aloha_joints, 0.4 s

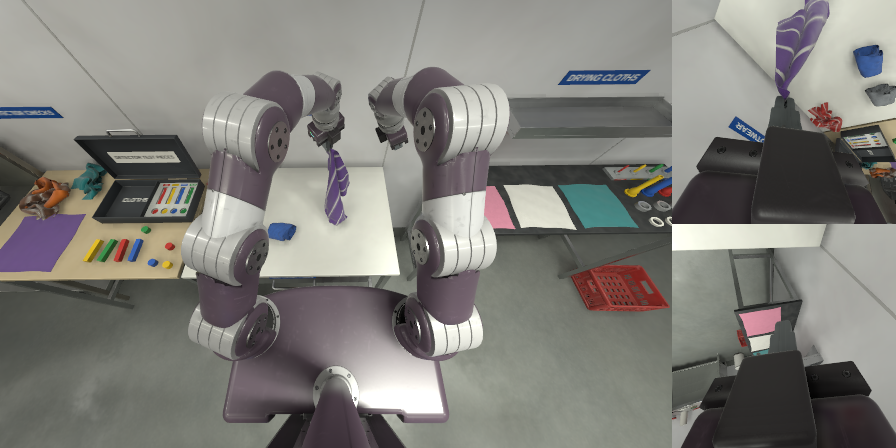R joints -10 37 -7 92 -34 48 -73, 583 -195 1271, 33 -37 -87, 93 28 23, 0. L joints -20 34 4 77 -10 47 -116, 583 27 1269, 34 1 -94, -59 78 -21, 2. Torso joints 903. Base. Head 0 60. Camera 10 0 1762, 50 0 -87, 0 -100 0
[-0.350, 0.594, 0.063, 1.348, -0.168, 0.817, -2.017, 0.02, -0.169, 0.639, -0.127, 1.597, -0.599, 0.834, -1.272, 0.00, 0.903, 0.000, 0.000, 0.000, 0.000, 1.048]

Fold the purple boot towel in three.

[-0.348, 0.591, 0.062, 1.351, -0.169, 0.819, -2.302, 0.03, -0.169, 0.639, -0.127, 1.598, -0.599, 0.833, -1.271, 0.00, 0.903, 0.000, 0.000, 0.000, 0.000, 1.048]
